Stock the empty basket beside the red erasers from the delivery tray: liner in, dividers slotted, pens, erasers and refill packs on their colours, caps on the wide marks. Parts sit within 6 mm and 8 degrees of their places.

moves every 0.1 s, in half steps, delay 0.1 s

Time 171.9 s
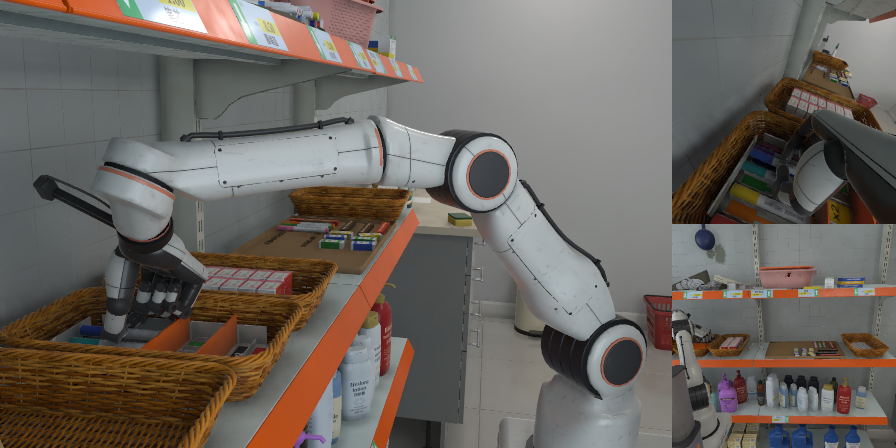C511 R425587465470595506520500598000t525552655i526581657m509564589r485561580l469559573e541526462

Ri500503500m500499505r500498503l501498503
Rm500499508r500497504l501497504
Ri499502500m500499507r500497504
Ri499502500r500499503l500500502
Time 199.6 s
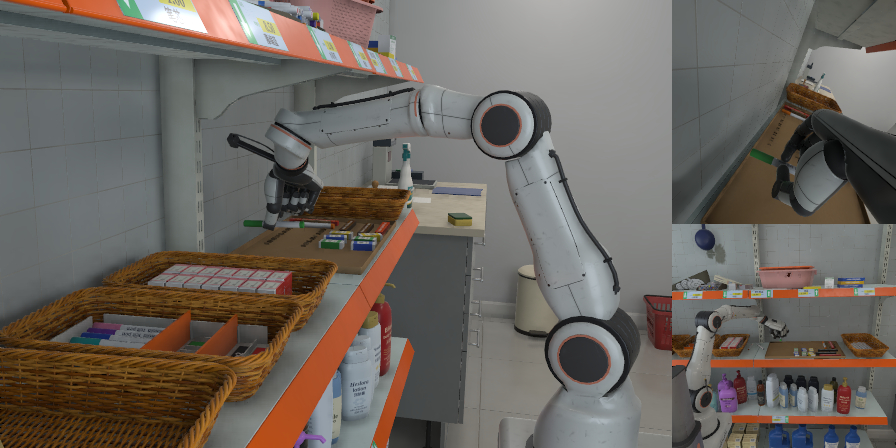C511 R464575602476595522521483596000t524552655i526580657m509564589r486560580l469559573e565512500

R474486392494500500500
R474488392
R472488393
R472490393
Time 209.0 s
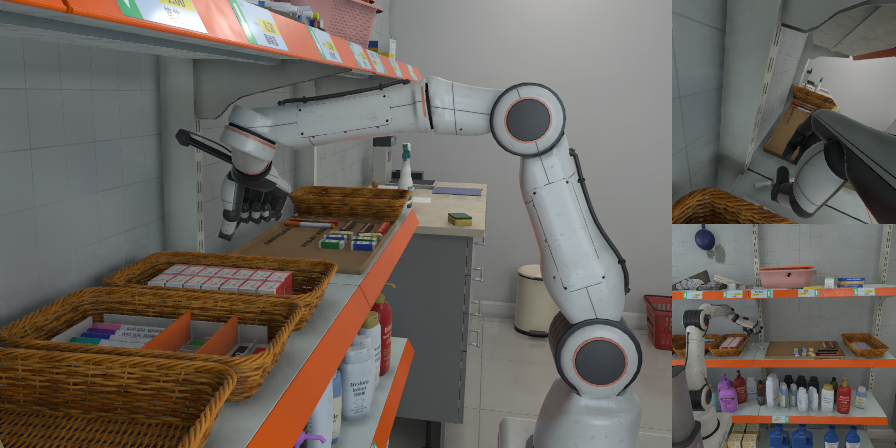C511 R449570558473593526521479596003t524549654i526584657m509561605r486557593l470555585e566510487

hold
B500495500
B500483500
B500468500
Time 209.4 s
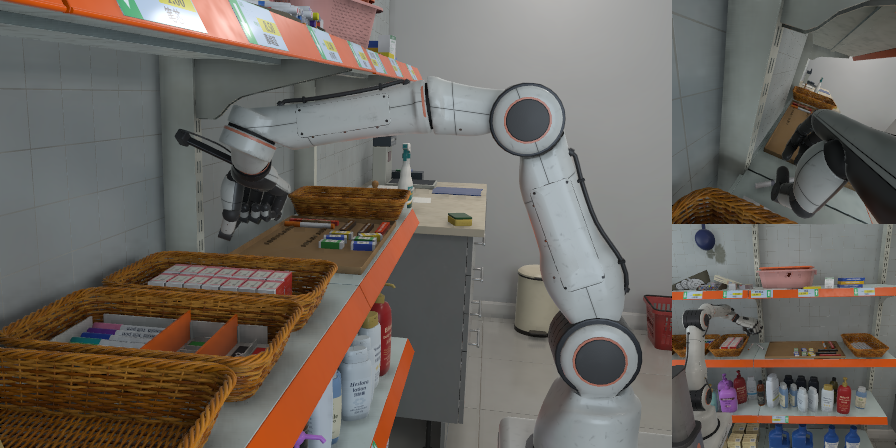C511 R449570559473592526521479595003t524549654i526584657m509561605r486557593l470555585e566510488

B500457500
B500456500
B500465500
B500481500
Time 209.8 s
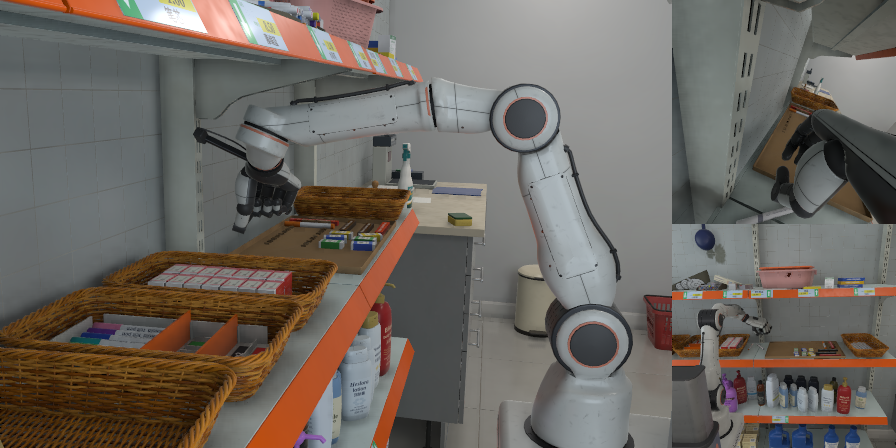C511 R454570577473593526521479596003t524549654i526584657m509561605r486557593l470555585e570510504

hold
hold
hold
hold
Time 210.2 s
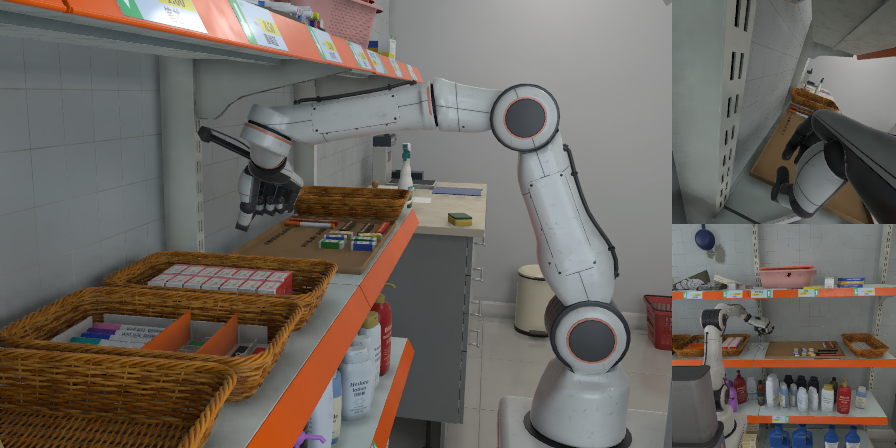C511 R454570579472593526521479596003t524549654i526584657m509561605r486557593l470555585e571510508

R509502522
R516504549
R522508577498500499500
R529512594496502499500
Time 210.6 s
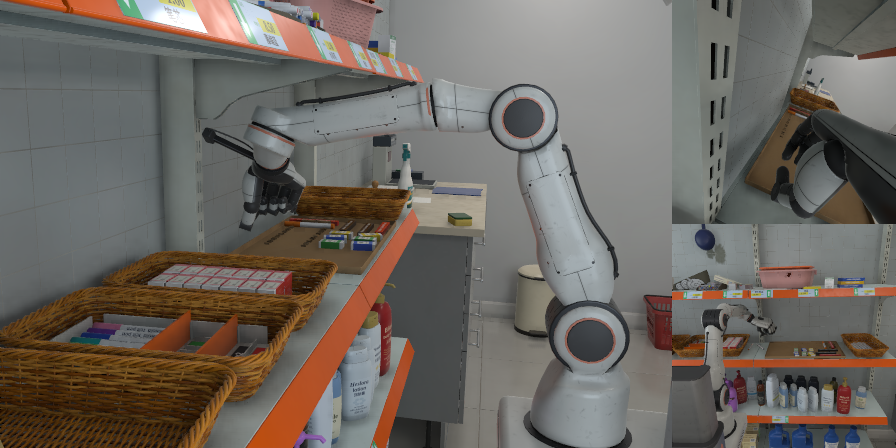C511 R456571586473593526521479596003t524549654i526584657m509561605r486557593l470555585e571510509

R531514604
R532512608498500499500
R532510608498500499500
R532512608498502499500
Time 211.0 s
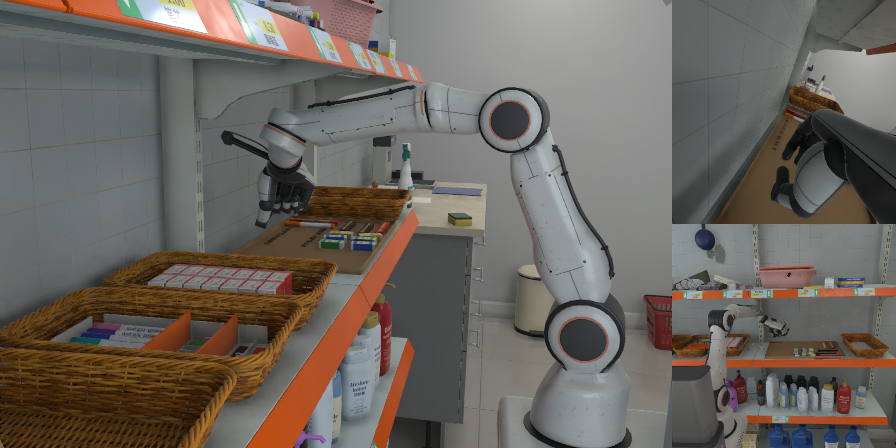C511 R462575608474594523521482596003t524549654i526584657m509561605r486557593l470555585e570512515

R533510606500502500500
R533512606500502500500
R534512609500502500500
R534512609500500500500
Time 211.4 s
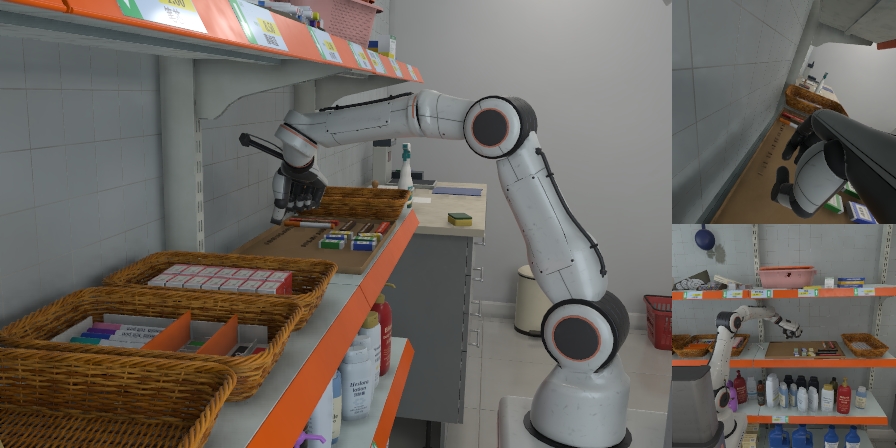C511 R468578632476595521521484596003t524549654i526584657m509561605r486557593l470555585e567515524

R533512606499500502500
R533512606
R533512606
R533512604501500503500
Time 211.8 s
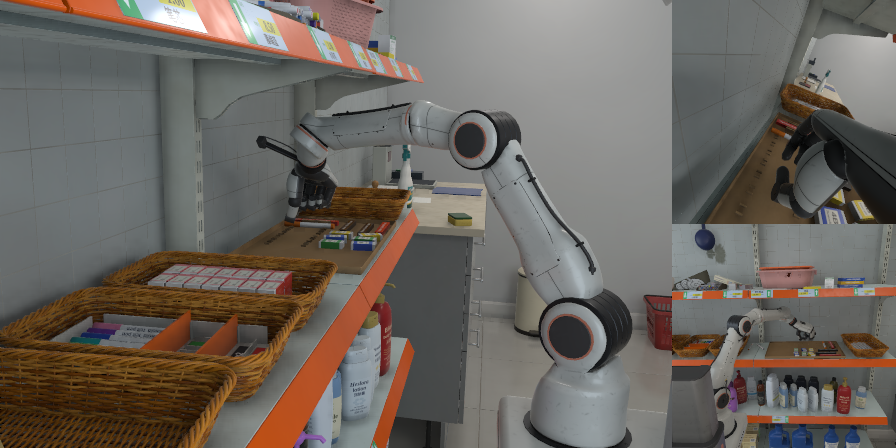C511 R475581655476595519521486597003t524549654i526584657m509561605r486557593l470555585e564521536

R533514600
R531514595
R522512572
R517508551
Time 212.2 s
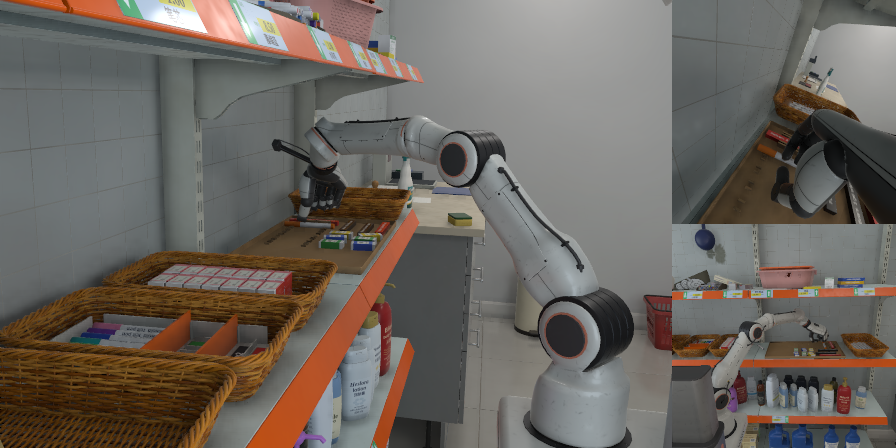C511 R481585676475595518521487597003t524549654i526584657m509561605r486557593l470555585e561530550

R511502532
R506500517501500503500
R503498508
R504498501502500501500
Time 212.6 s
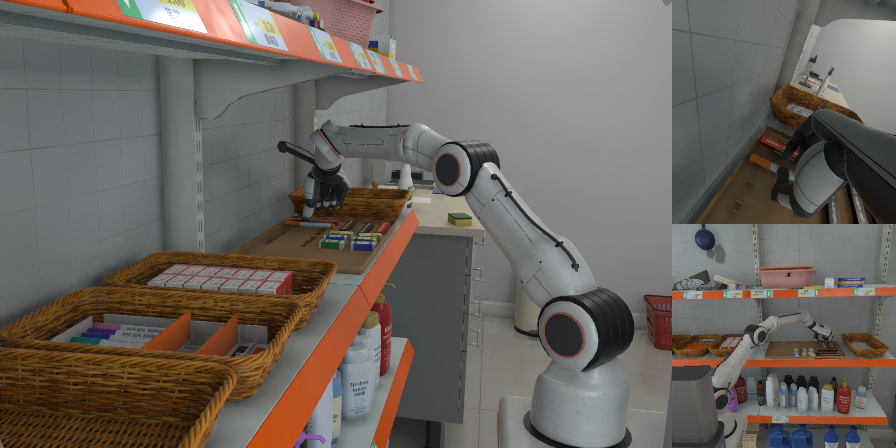C511 R483587683474595518521487597003t524549654i526584657m509561605r486557593l470555585e560536555

hold
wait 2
R501498498
hold
hold
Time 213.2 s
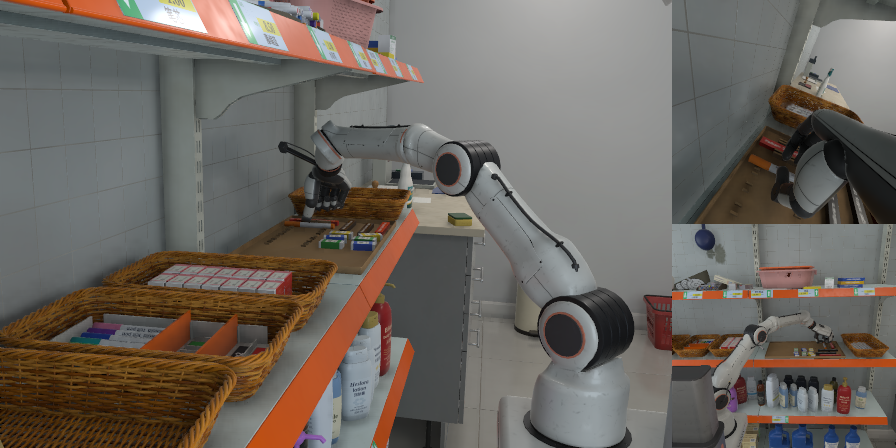C511 R483587683474595519521486597003t524549654i526584657m509561605r486557593l470555585e560536555

hold
hold
R501496496
R500496494
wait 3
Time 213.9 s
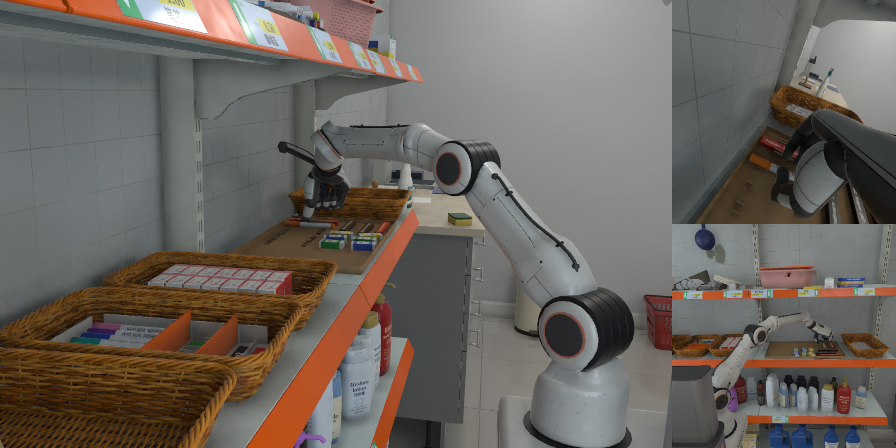C511 R482586683474595519521486597003t524549654i526584657m509561605r486557593l470555585e560535555

R501500498
R501504498503500499500
R501508498504500500500
R501508496506500500500
R501508496507500498500
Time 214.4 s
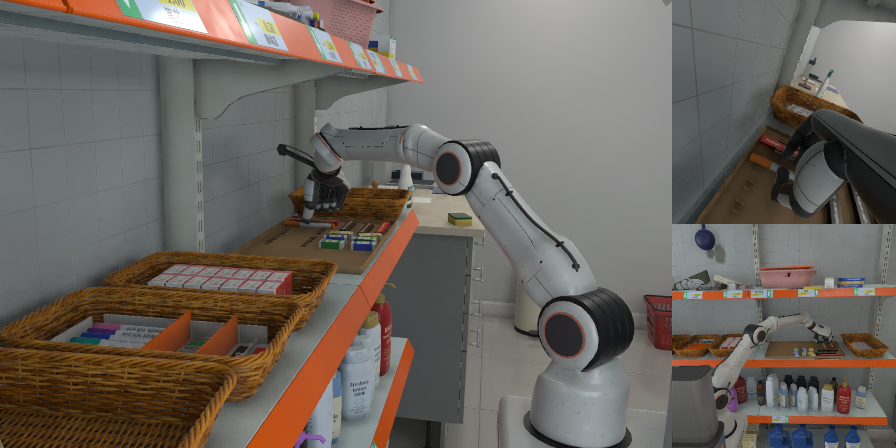C511 R482588683474595520521485597003t524549654i526584657m509561605r486557593l470555585e560535554

R501508496
R501508496504500500500
R501508496504500500500
R500506496
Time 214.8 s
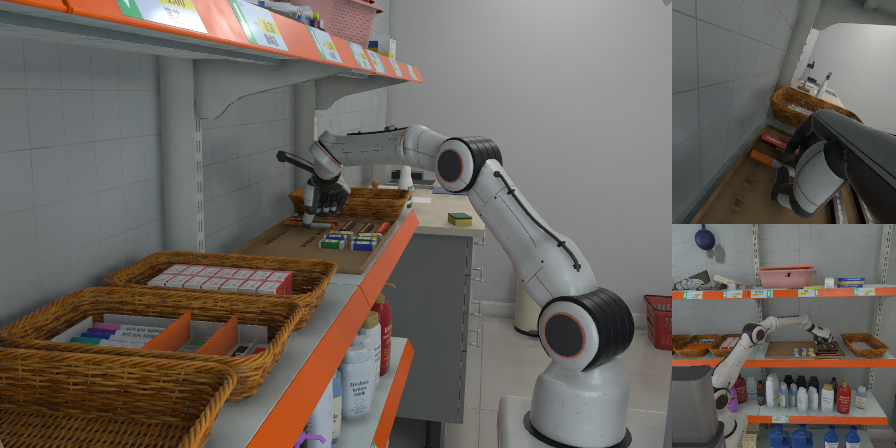C511 R483590683475594524521481596003t524549654i526584657m509561605r486557593l470555585e561533553

hold
hold
Rt500502500i500497500
Rt500504500i500495500
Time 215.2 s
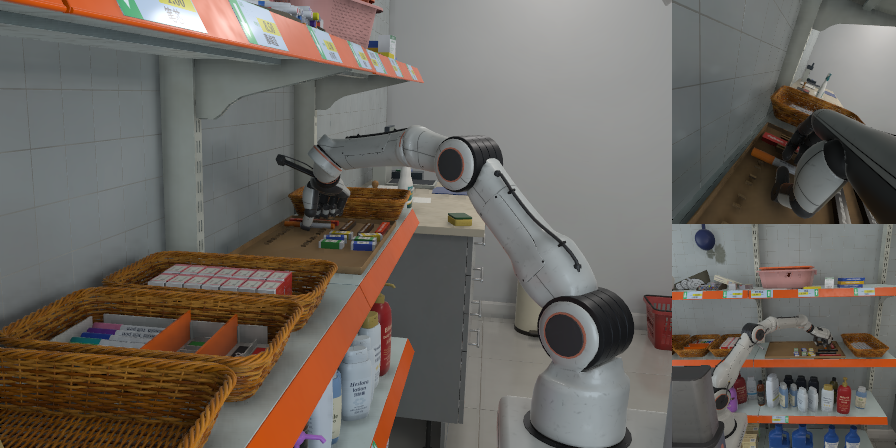C511 R482591683475594525520480596003t524549654i526584657m509561605r486557593l470555585e561533553

Rt500504500i500495500
Rt500504501i501495500
Rt500499500i500498499
Rt501502498i501497497m500501498r500501498l500501498
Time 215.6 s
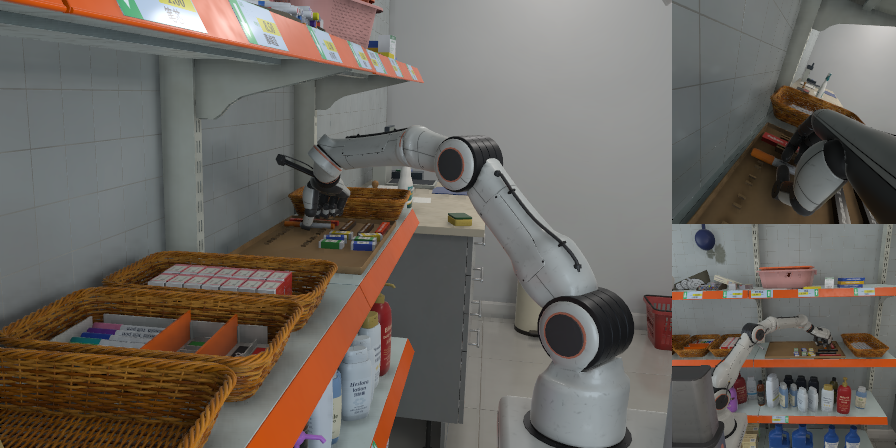C511 R482591683475594525520480596000t524552655i526581658m509561605r486557593l470555585e561533553

Rt501503497i501496497m500500495r500500496l501501496
R501498498502500501500r500500496
Rt500505498m500500495r500500496l501501496
Rm500500496r500500496l501501496
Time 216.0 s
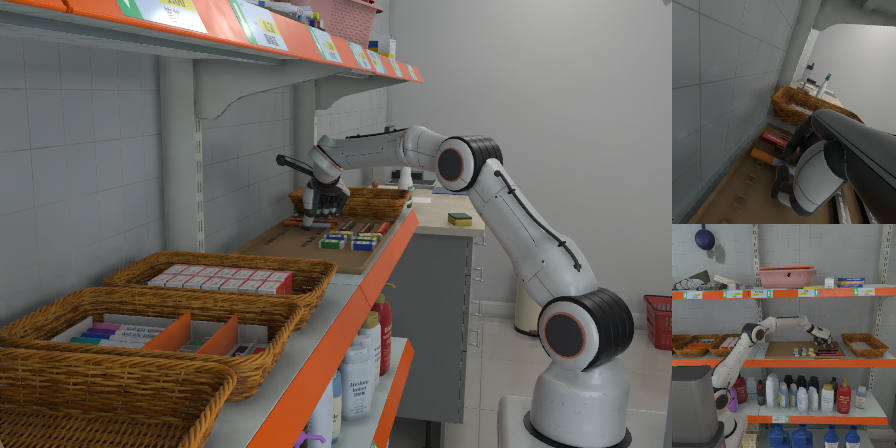C511 R482591683475594525521480596000t525551654i526580656m509562601r486557590l470556581e561533553

Rm500500496r500500496
R503492497m500500496r499501496l500501497
R502478494m500500496r499501496l500501497
R500462487t501505498m500500496r500501496l500501497
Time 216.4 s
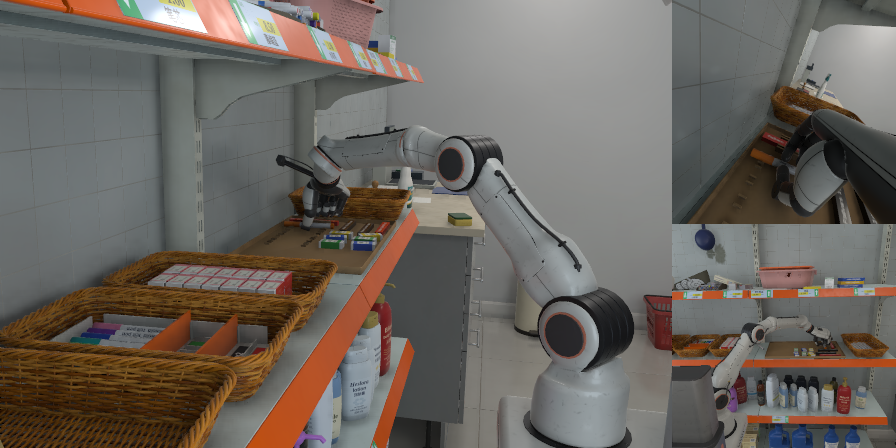C511 R482591683475593525521479596000t524551654i526580657m509562595r486557585l470557577e561533552

R492458459m500501496r500501497l500501497
R487464427497500501500
R480470405497498501500m500502498r499502498l500501498
R479472396496498500500
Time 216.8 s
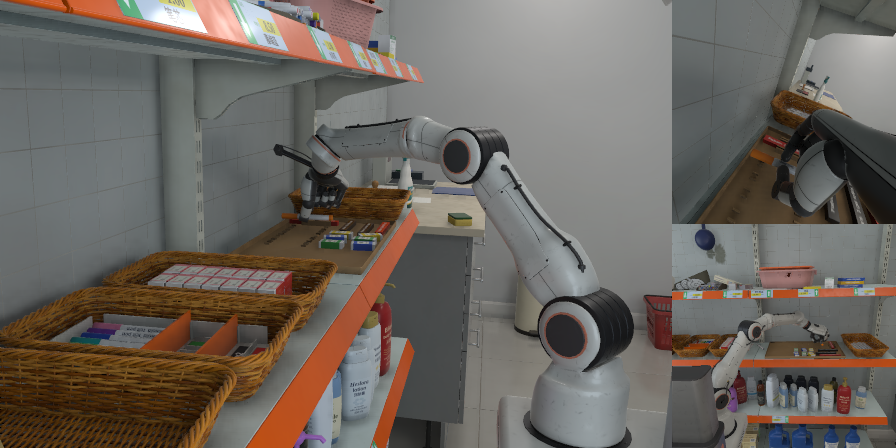C511 R481584675474593525521480596000t524551655i526580657m509563590r486559581l469559573e562528547

R478476393496498500500
R480480394496498500500
R480482394495496502500
R479482392
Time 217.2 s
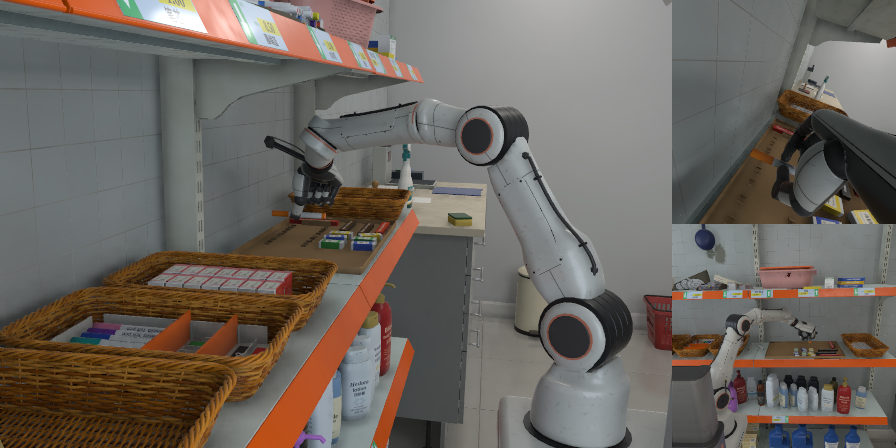C511 R476579653473593524520481596000t524551655i526580657m509564589r486560580l469560572e567518534

R479482392497498503500
R479484392497496503500
R479486392497496503500
R479486392497496503500
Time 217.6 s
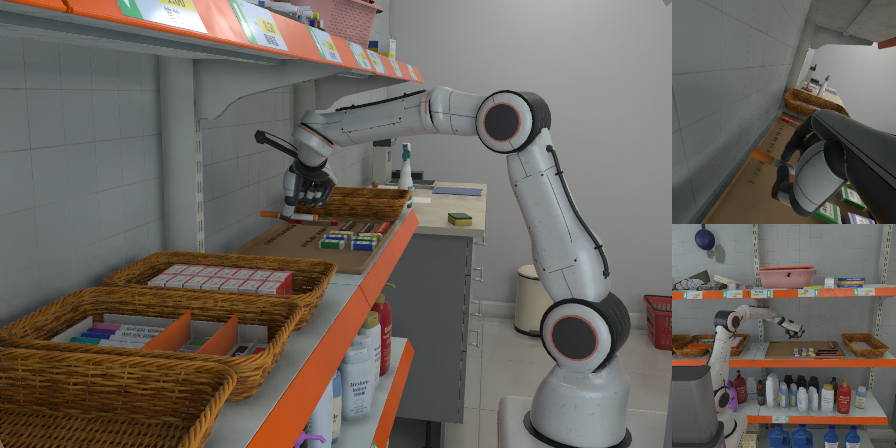C511 R471575629470593522518483597000t524551655i526580657m509564589r486560580l469560572e573512522

R479486392
R478484393497498503500
R476484393
R476482393
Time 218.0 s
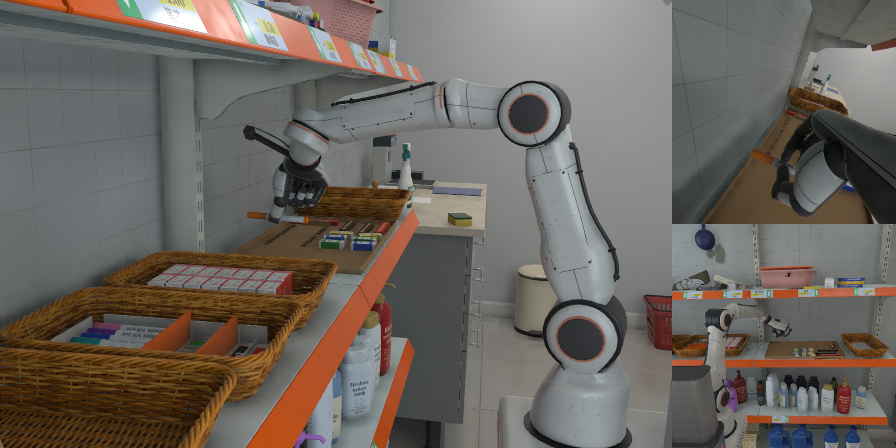C511 R466572606467592521517484597000t524551655i526580657m509564589r486560580l469560572e578509513

R475484396497500501500
R477488408
R483492427497500501500
R489492449
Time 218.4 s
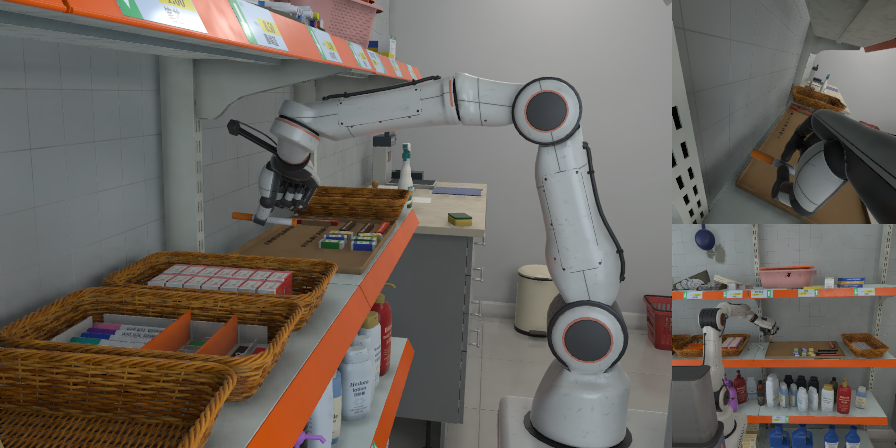C511 R461569585466592521517484597000t524551655i526580657m509564589r486560580l469560572e580508508

R497496475498500499500
R498498493
hold
R502498501
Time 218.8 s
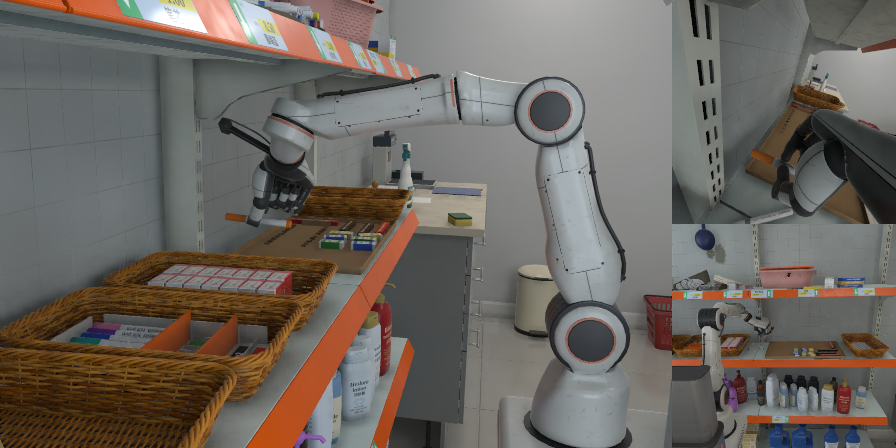C511 R459568578466592521518484597000t524551655i526580657m509564589r486560580l469560572e580508507

hold
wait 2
R504500501
hold
hold
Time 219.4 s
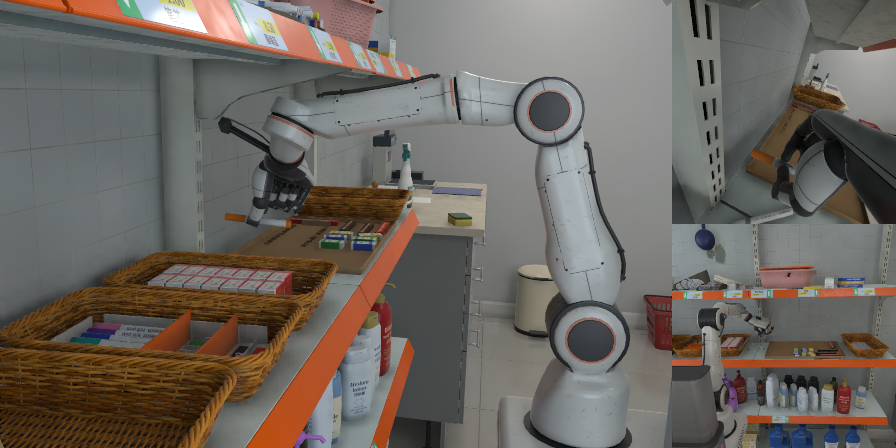C511 R459568578466592521518485597000t524551655i526580657m509564589r486560580l469560572e580508507

R502498501
hold
B500504500
B500515500
B500530500
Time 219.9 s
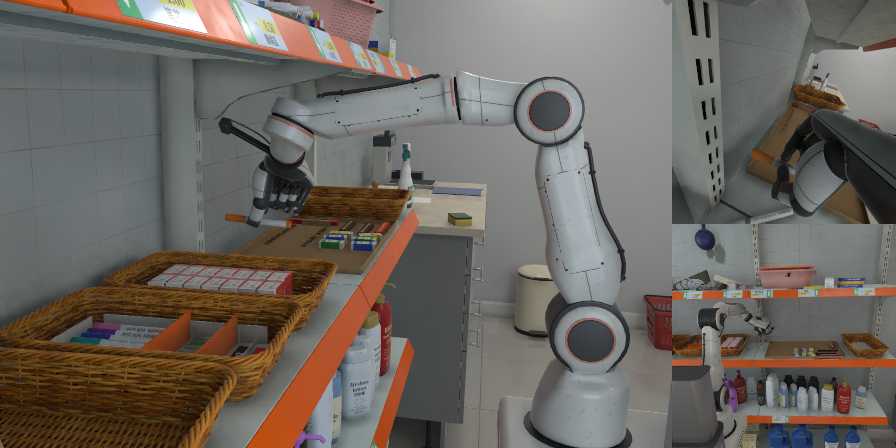C511 R459569577466592520518485597000t524551655i526580657m509564589r486560580l469560572e580508506

B501544500
B501553500
B501555500
B501554499
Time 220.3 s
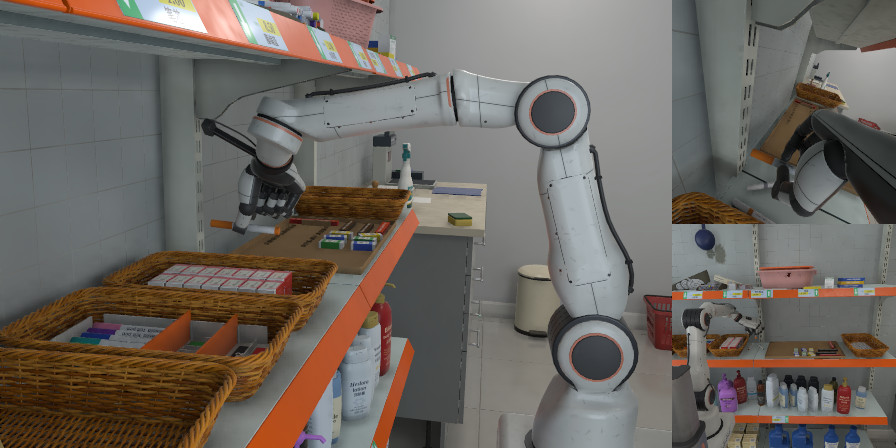C511 R454569558466592520518485597000t524551655i526580657m509564589r486560580l469560572e576508490

B501546500
B500536500
B500521500
hold
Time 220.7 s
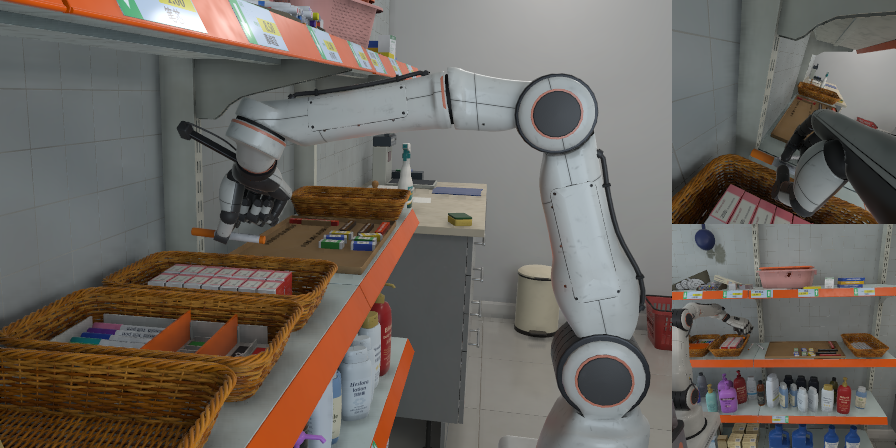C511 R449568540466592521518484597000t524551655i526580657m509564589r486560580l469560572e570508471

Rt501506497i500497499r500502499
hold
hold
hold
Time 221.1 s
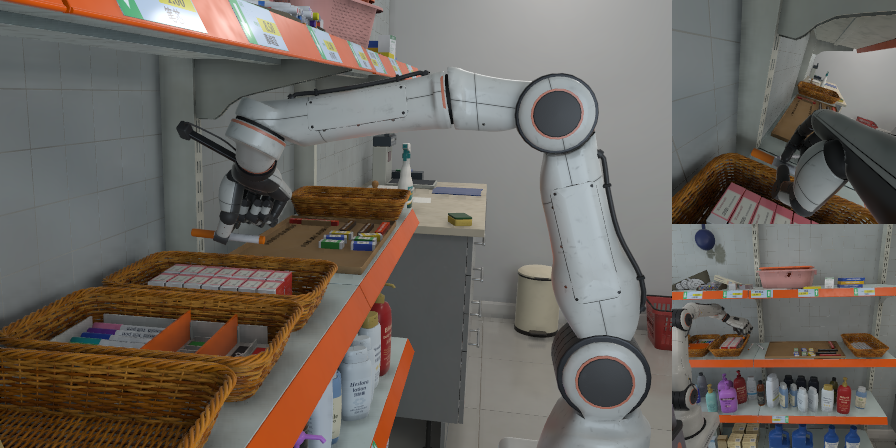C511 R449569540466592521518485597000t524552654i526581657m509564589r486561579l469560572e570508469

hold
hold
R494498481
R488500459498502499500
R479500432
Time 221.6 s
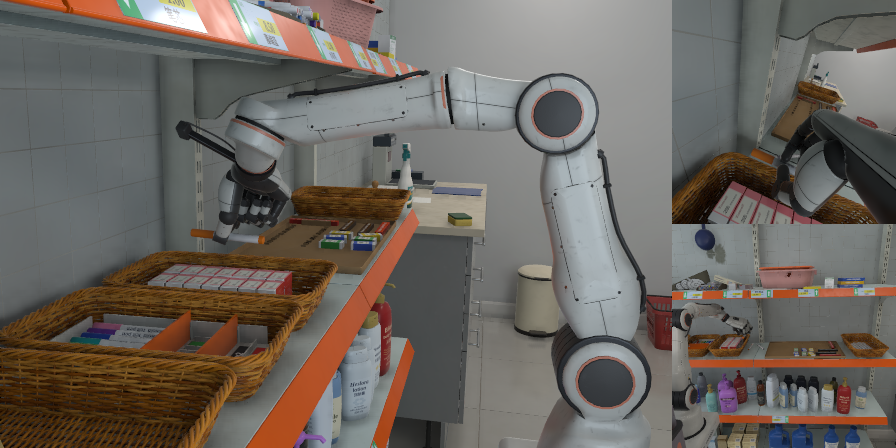C511 R448568539466592521518485597000t525552654i526581657m509564589r486561579l469560572e570508469

R470502416496502500500
R467500406496502500500
R466502402496502499500
R467500400496502499500
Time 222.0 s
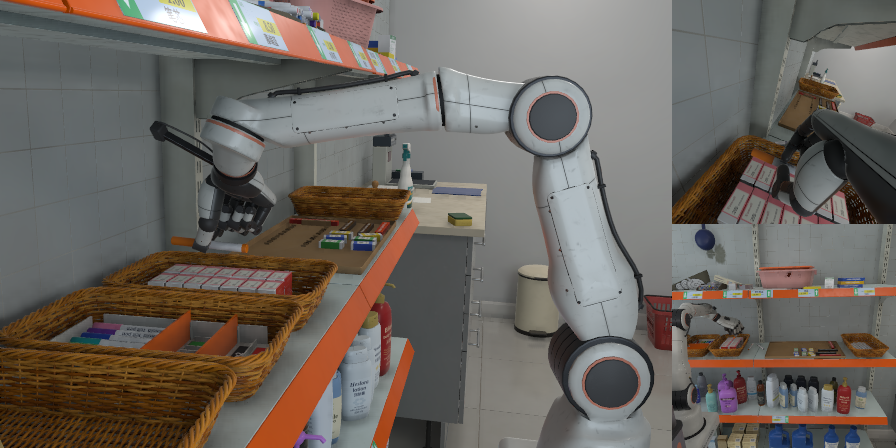C511 R443569522467592520520487597000t525552654i526581657m509564589r486561579l469560572e565509466

R468502403494502500500
R468502403491500501500
R466504402489500500500
R468506404489498500500
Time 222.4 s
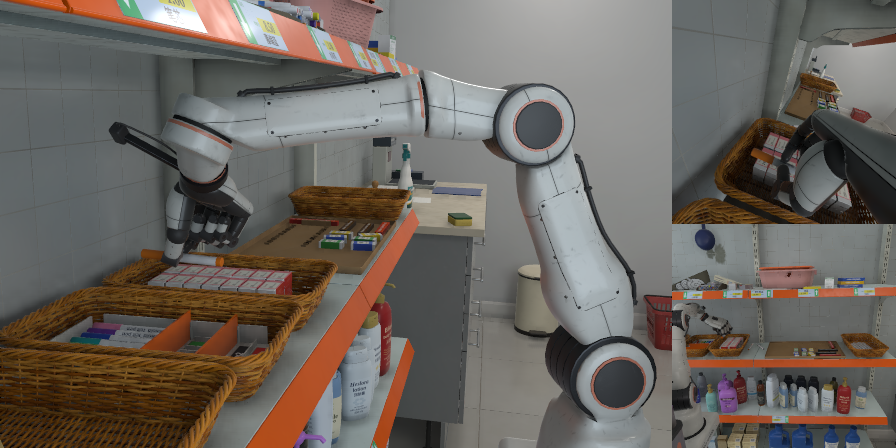C511 R436569500467593517521489597000t525552654i526581657m509564589r486561579l469560572e558511462

R469510405485498501500
R471512406480498501500
R473516408478496502500
R473522408473496503500
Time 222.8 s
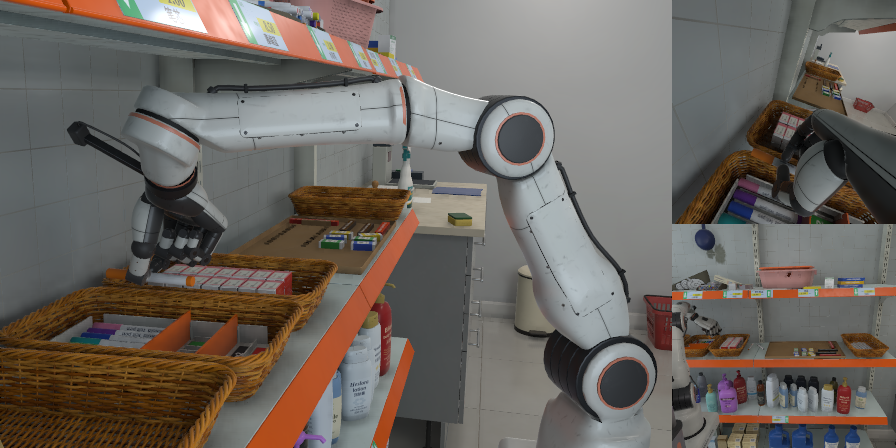C511 R429572478467594509521499598000t525552654i526581657m509564589r486561579l469560572e550515457

R476524412469496503500
R480524418466494504500
R485522426466494504500
R491516443473496503500
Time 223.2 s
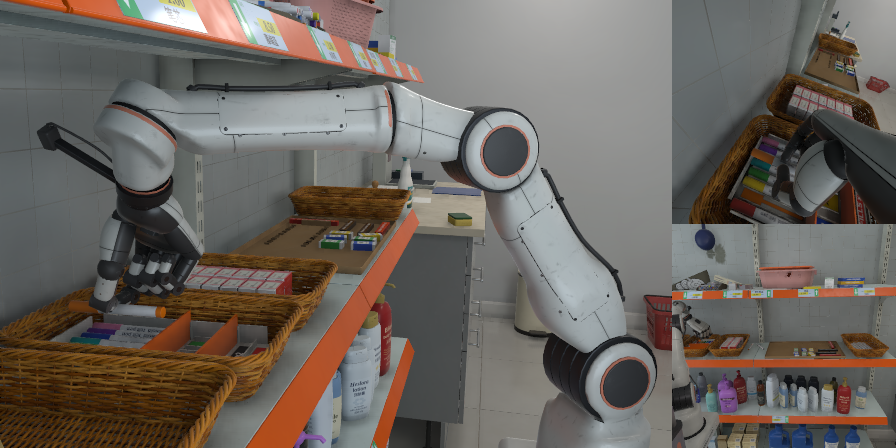C511 R423577458466593489519518596000t525552654i526581657m509564589r486561579l469560572e545518454

R495512462480498503500
R498508478487498501500
R500504489493498502500
R501502496
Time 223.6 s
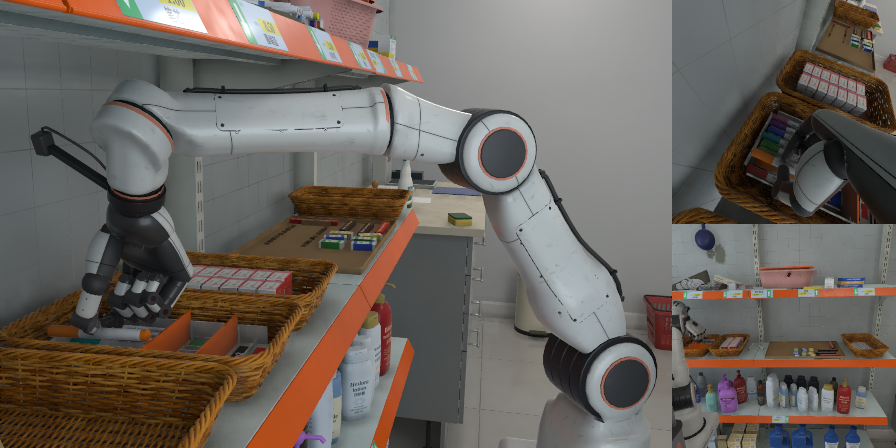C511 R421581447465590475518532593000t525552654i526581657m509564589r486561579l469560572e544519453

R503498499497500501500t501504498i501495498
hold
hold
R503498503
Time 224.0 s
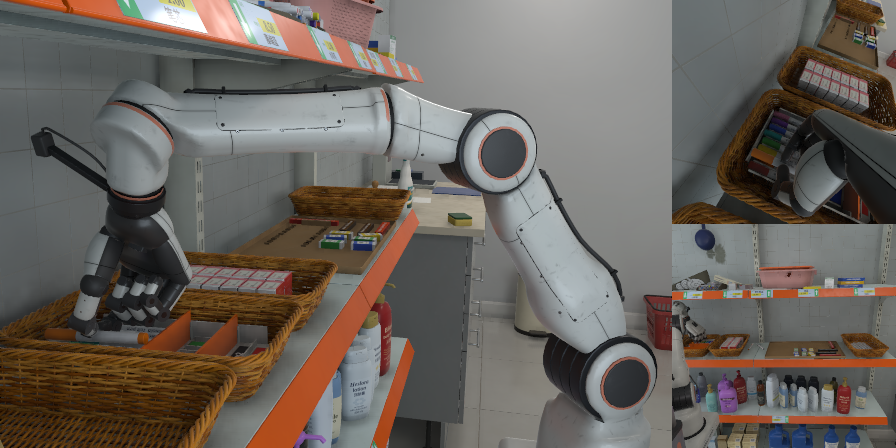C511 R421581446465590473517534592000t525552654i526581657m509564589r486561579l469560572e544519454

hold
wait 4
R503498503
hold
hold
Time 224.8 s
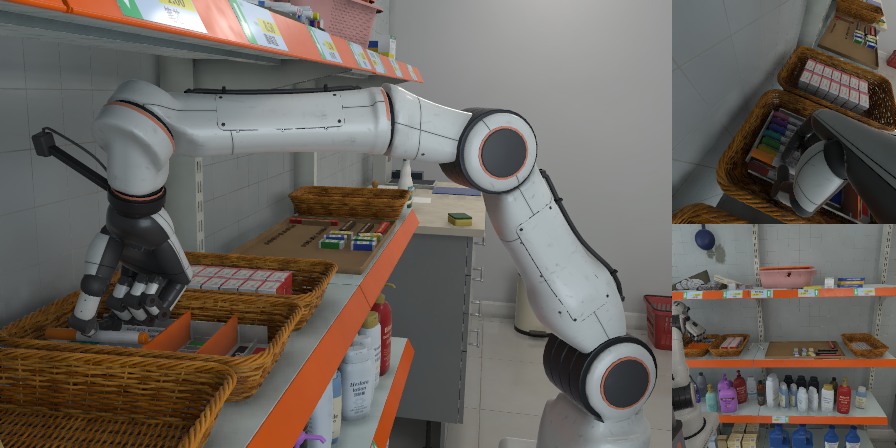C511 R421581446465590473517534592000t525552654i526581657m509564589r486561579l469560572e544519454

hold
R503506499
R503516499500502500500
R503518499
R502514501
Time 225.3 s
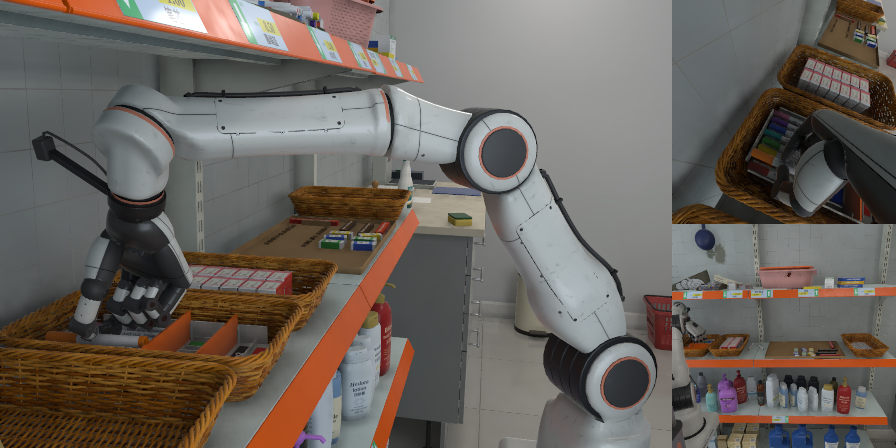C511 R421583446465590474518534592000t525552654i526581657m509564589r486561579l469560572e544519454

R504506501
Rt501503499i501496498
Rt500501499i500499499
Rt500499500i500501500
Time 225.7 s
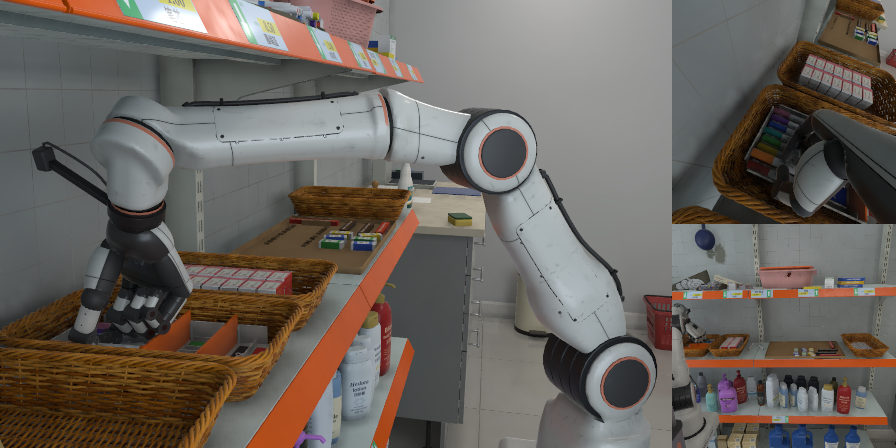C511 R421585446465590474518534592000t525552654i526581657m509564589r486561579l469560572e544519454

Rt500499500i500502500
Rt500498500i500503500
Rt500497500i499504500m500499504r500499502l500499502
Rt500498500m500498509r500495505l501496504
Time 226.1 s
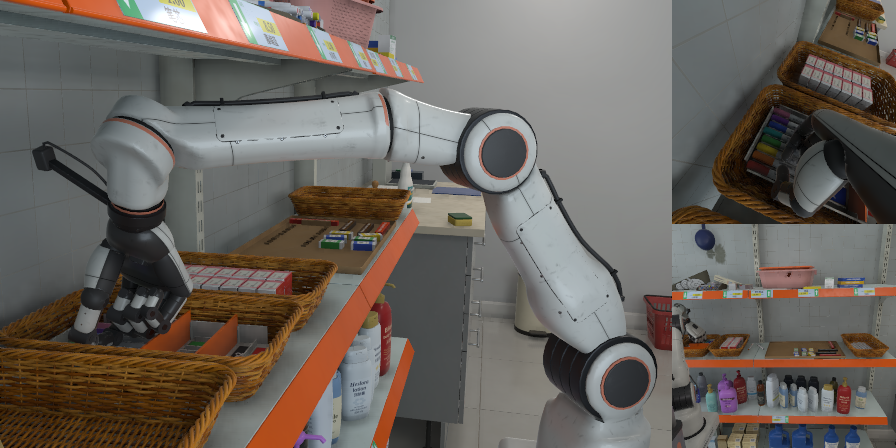C511 R421585446465590474518534592001t525551654i526582657m509564589r486561579l469560572e544519454

Rm500497511r500499507l500498506
Ri500500499m500499510r500499505l501499504
Rr500502506l501499508
hold
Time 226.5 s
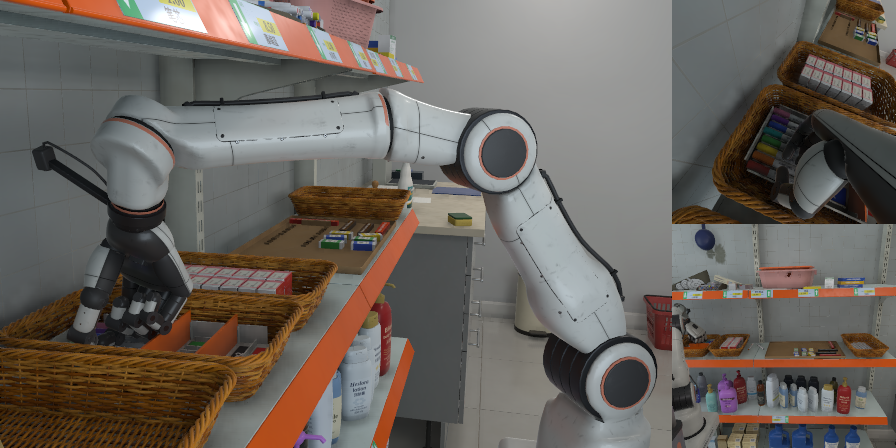C511 R421585446465590474518534592003t525549654i525586657m509561601r486559586l469557578e544519454

Ri500499500r500500503l501500506
Rr500499502l501501504
R501498503t500497500i500503500m499500501
R505482508502500501500t500491501i499509500r500499502
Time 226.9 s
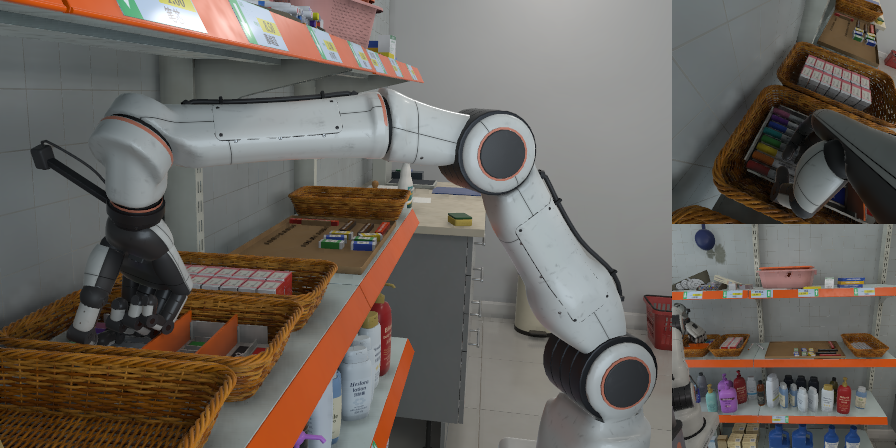C511 R421585446465590474518534592003t525549654i525585657m509561604r486559591l470555584e544519453

R510464519506500500500t500490501i499509500m500500502
R522456545517502500500i499506500r500499502l500500499
R534464568529504498500
R540468586535506498500
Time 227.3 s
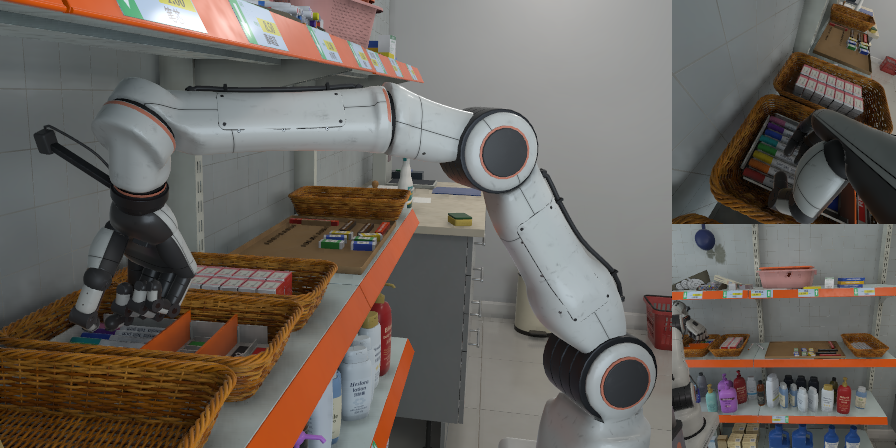C511 R423579451466592480519528594017t525539655i524594657m509561605r486558593l470556586e545518454

R541470590534506496500
R543474595532506495500
R542480597527506495500
R544486600521504495500
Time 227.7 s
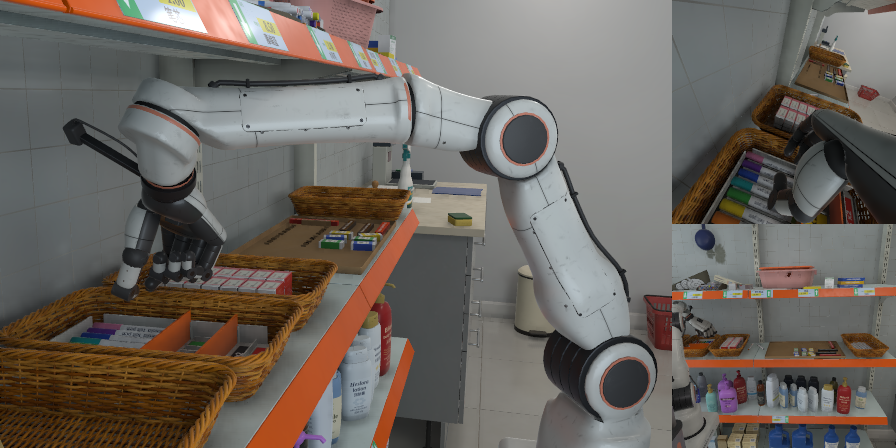C511 R432573471467594503522505597019t524538655i524595657m509561606r486557594l470556585e552514456

R545490600517504494500
R547492603513504494500
R545494600508502495500
R547496603507502494500
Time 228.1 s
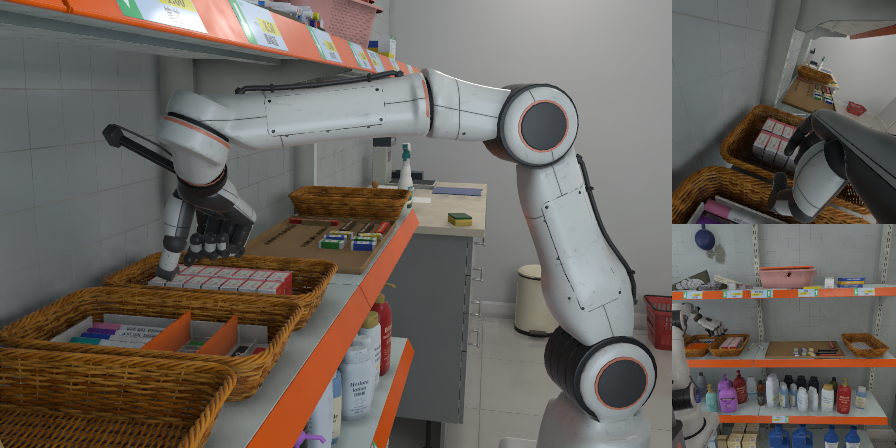C511 R441571493471594515524492597019t524538655i524595657m509561606r486557594l470556585e560511461

R547498601507502494500
R547498601504502495500
R547498603501502496500
R547498603501502496500
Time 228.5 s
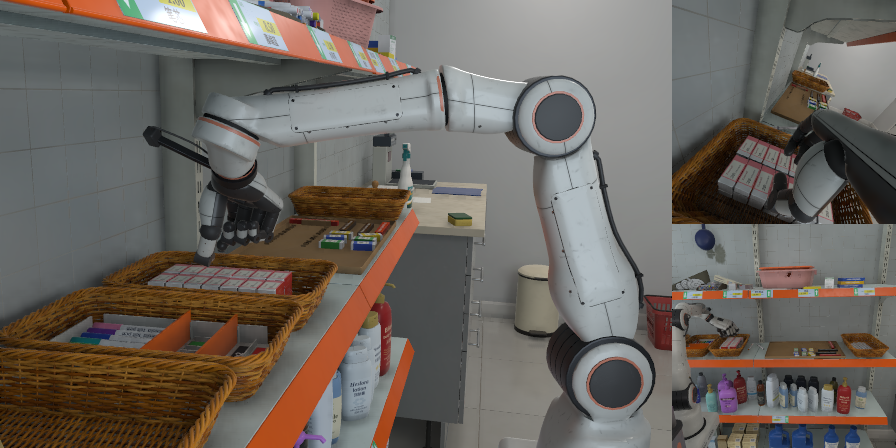C511 R450571515474595518524488596019t524538655i524595657m509561606r486557594l470556585e567508465

R547498601501502496500
R549498604501502496500
R547500603501500496500
R547504601502500494500
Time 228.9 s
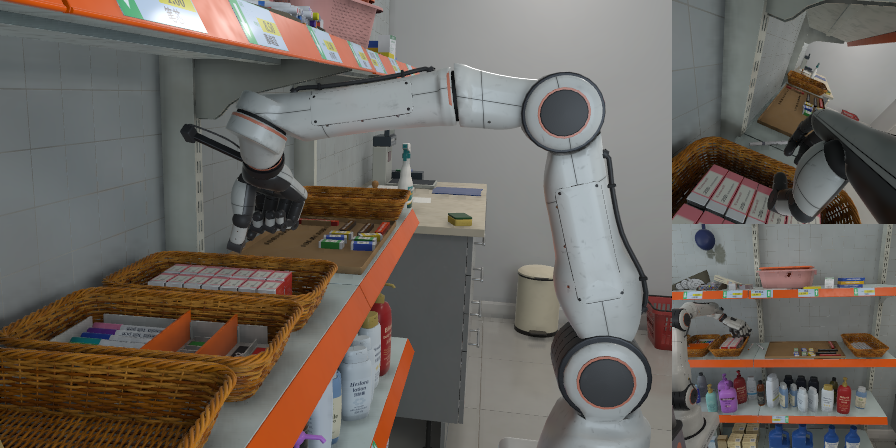C511 R460571538477596517524489596019t524538655i524595657m509561606r486557594l470556585e572507468

R546506599501502496500
R547510601501502496500
R545512600501500496500
R547514601501500496500
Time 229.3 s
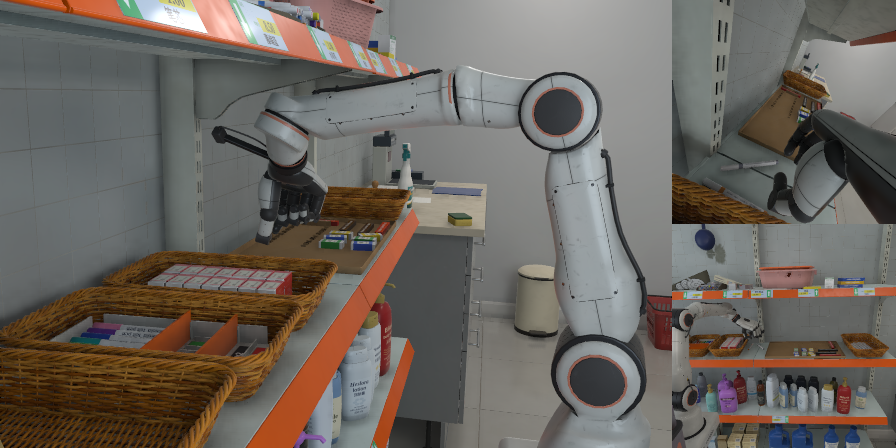C511 R469572559480597516524488596019t524538655i524595657m509561606r486557594l470556585e573507472

R547514603501502496500
R545514600501502496500
R544516598502500494500
R545516600
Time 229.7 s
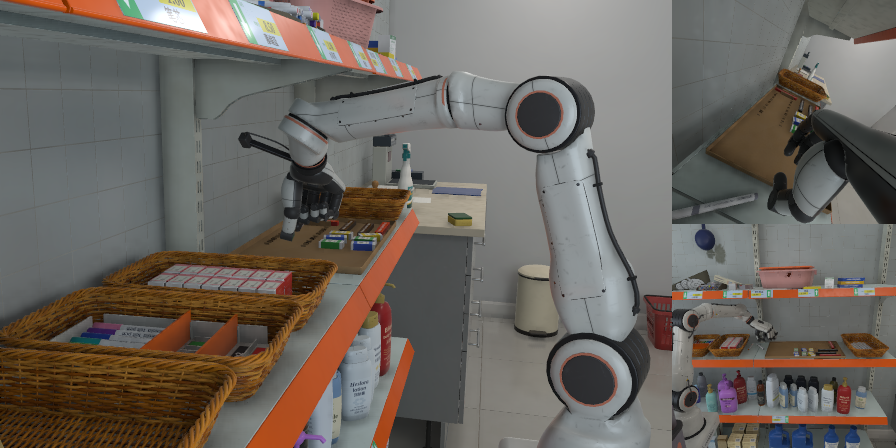C511 R479576581484597515523489597019t524538655i524595657m509561606r486557594l470556585e571508478

R545518600501500496500
R546518599501500496500
R546520599503500497500
R543520591503500497500
